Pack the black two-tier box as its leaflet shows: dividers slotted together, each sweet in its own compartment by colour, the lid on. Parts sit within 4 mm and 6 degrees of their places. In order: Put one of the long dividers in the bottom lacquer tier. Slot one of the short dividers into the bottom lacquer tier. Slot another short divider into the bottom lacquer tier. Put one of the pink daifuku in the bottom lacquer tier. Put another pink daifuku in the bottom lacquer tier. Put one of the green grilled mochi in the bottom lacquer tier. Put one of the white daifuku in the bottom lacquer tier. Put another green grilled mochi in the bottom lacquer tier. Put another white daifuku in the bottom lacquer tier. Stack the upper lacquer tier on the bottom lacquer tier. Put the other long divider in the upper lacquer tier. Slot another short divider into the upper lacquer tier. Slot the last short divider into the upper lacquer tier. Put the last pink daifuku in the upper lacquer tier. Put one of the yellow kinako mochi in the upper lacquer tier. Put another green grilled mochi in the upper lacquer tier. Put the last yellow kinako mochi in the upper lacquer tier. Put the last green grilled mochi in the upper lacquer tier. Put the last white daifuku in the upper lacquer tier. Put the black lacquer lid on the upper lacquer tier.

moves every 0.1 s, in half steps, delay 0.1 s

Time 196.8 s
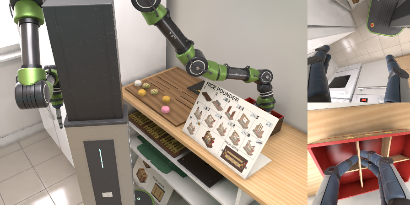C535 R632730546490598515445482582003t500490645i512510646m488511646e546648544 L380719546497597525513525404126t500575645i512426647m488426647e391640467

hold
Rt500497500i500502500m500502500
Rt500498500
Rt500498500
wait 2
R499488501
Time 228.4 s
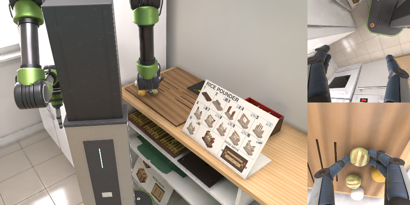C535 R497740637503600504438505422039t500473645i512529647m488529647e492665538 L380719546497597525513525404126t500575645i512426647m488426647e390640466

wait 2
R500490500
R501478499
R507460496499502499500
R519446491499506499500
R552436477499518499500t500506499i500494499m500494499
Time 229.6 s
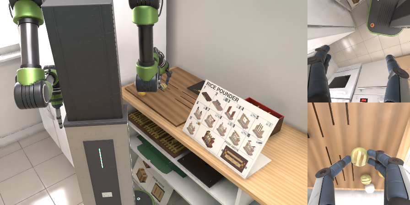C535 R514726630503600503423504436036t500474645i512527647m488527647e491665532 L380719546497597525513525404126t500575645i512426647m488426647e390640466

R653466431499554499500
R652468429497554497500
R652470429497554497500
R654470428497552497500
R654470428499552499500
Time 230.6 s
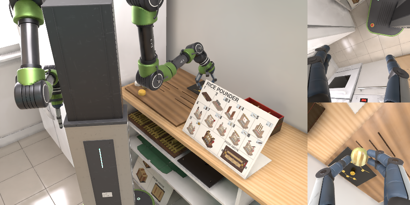C535 R577714601503600499400503506035t500474645i512527647m488526647e498664544 L380719546497597525513525404126t500575645i512426647m488426647e390640466

R650480415499552499500
R649484414499552499500
R649492411499552499500
R646498408499552499500
R643508408497552497500
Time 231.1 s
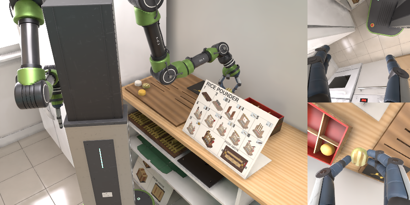C535 R604711586502600498407502537035t500475645i512527647m488526647e513662550 L380719546497597525513525404126t500575645i512426647m488426647e390640466

R639516406499550496500
R630524411499548496500
R617528418499544493500
R594526434497536494500
R570522450497528494500
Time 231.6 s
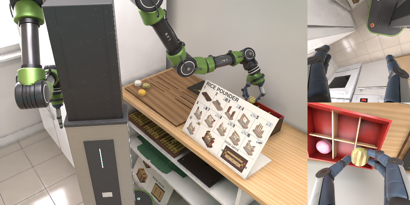C535 R633715568502600497426504568035t500475645i512527647m488526647e539651554 L380719546497597525512525404126t500575645i512426647m488426647e391640466

R543512469
hold
hold
hold
hold
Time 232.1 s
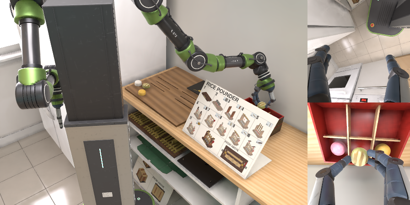C535 R641718563504600495433506574035t500475645i512527647m488526647e545647554 L380719546497597525513525404126t500575645i512426647m488426647e391640467

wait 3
R497498500
hold
hold
R497510497
R499520496503502500500
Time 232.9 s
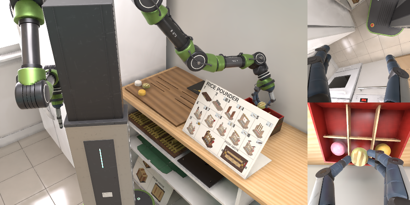C535 R641718563504600495433506574035t500475645i512527647m488526647e545647554 L380719546497597525513525404126t500575645i512426647m488426647e391640467

R499532496
R500536497
R499534499
R499528499t500504499i500496499m500497499
R499518499t500501500i500499500m500499500
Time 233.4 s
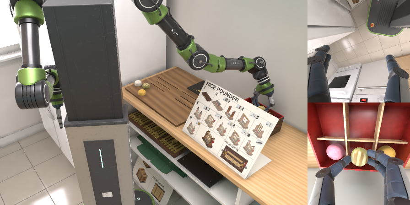C535 R641725562504600497434505575035t500475645i512527647m488526647e548645554 L380719546497597525513525404126t500575645i512426647m488426647e391640467

Rt500499500i500501500m500501500
Rt500498500i500502500m500502500
Rt500498500i500502500m500502500
hold
Rt500498500i500500499
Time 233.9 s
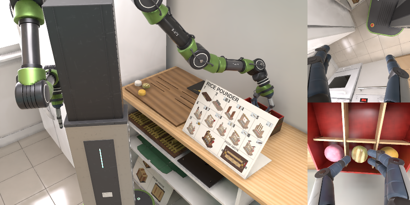C535 R641726562504600496434505575039t500472646i512529647m488528647e548645554 L380719546497597525513525404126t500575645i512426647m488426647e391640467

R497498500i500499500m500499500
hold
hold
hold
R497488500
R497474500t500496500i500504500m500504500
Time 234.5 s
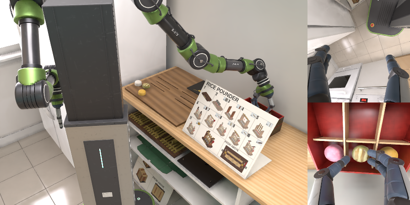C535 R641726562504600496434505575040t500471646i512528647m488528647e548645554 L380719546497597525513525404126t500575645i512426647m488426647e391640467

R497452500t500493500i500507500m500508500
R491436505500498500500i500507500
R462430527499492501500
R425436552499486501500m500502500
R388452573498480504500
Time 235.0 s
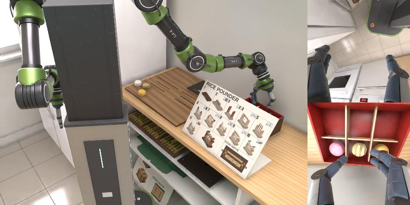C535 R637715565504600496431505573054t500464646i512535647m488535647e541650554 L380719546497597525513525404126t500575645i512426647m488426647e391640467

R366468584498476504500
R351484589498474504500
R347492590498474504500
R346498589498474507500
R346502586500474506500
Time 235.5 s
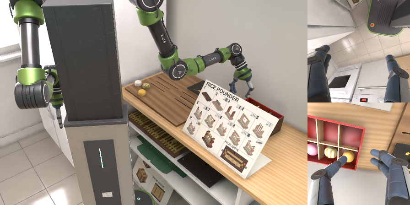C535 R609711582503600495420505560054t500464646i512535647m488535647e518660553 L380719546497597525513525404126t500575645i512426647m488426647e390640466

R344506585500472506500
R342508584500472506500
R340510583500472506500
R339510579501474504500
R338512574501474504500
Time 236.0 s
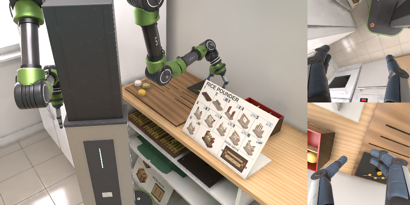C535 R581712597501600495411503546054t500464646i512535647m488535647e505663550 L380719546497597525513525404126t500575645i512426647m488426647e390640466

R337514570503474503500
R337516567503472503500
R334518564504472504500
R334520561504472504500
R333520557504474504500
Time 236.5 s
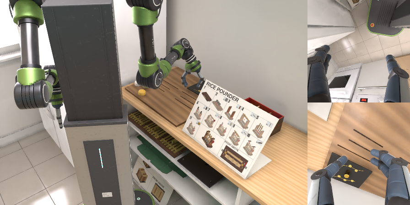C535 R550715611501600496404502529054t500464646i512535647m488535647e494665542 L380719546497597525513525404126t500575645i512426647m488426647e390640466

R332522556503474503500
R332524556503472503500
R333528554503472503500
R332532553503472503500
R333536552503474503500
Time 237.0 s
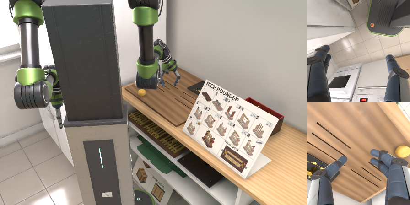C535 R517720622500600498401500511054t500464646i512535647m488535647e492665539 L380719546497597525513525404126t500575645i512426647m488426647e390640466

R336542552503474503500
R345546549503474503500
R358548543501476501500
R382544534501480501500
R411536527501486501500
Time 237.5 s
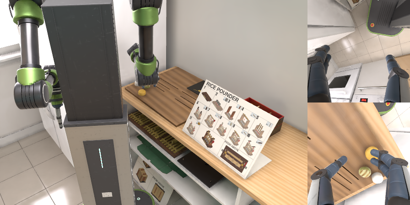C535 R487728632500600499400500494054t500464646i512535647m488535647e490664547 L380719546497597525513525404126t500575645i512426647m488426647e390640466

R444524516
R471512507501496501500
hold
hold
hold
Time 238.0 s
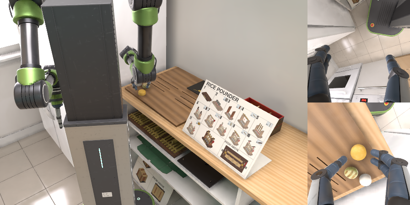C535 R478732634500600500401500489054t500464646i512535647m488535647e487664552 L380720546497597525513525404126t500575645i512426647m488426647e390640466

R501516501
R501532501
R501540501
R501538499
R501526499
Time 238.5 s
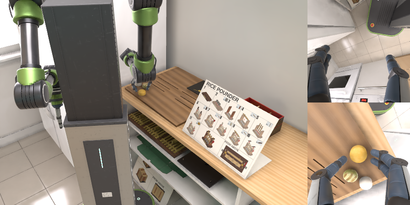C535 R478737635500600500401500488054t500464646i512535647m488535647e487664553 L380720546497597525513525404126t500575645i512426647m488426647e390640466

R501514499503500500500
hold
Rt500504500i500496500m500496500
Rt500505500i500495500m500495500
Rt500505500i500495500m500495500
